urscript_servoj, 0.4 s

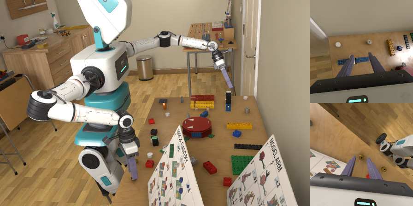R joints 35 103 -62 135 -102 64 -172, 250 -397 841, 0 0 -100, -51 86 0, 44. L joints 97 40 -112 53 -60 54 4, 691 314 932, 38 -30 -87, -6 -95 30, 57. Torso joints 363. Base. Camera 588 -1322 1607, -20 88 -42, 98 17 -10
servoj([0.6115, 1.7966, -1.0907, 2.3638, -1.7804, 1.1124, -3.0066]) # right
rq_move(168) # right
servoj([1.6846, 0.7011, -1.9461, 0.9285, -1.0397, 0.9455, 0.0760]) # left
rq_move(141) # left
set_torso([0.363])
set_base([0.000, 0.000, 0.0000])

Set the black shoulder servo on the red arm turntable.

servoj([0.6113, 1.7961, -1.0912, 2.3634, -1.7807, 1.1116, -3.0067]) # right
servoj([1.7440, 0.5610, -2.1301, 0.8408, -1.1531, 1.0635, 0.1123]) # left
set_base([0.000, 0.000, -0.0001])
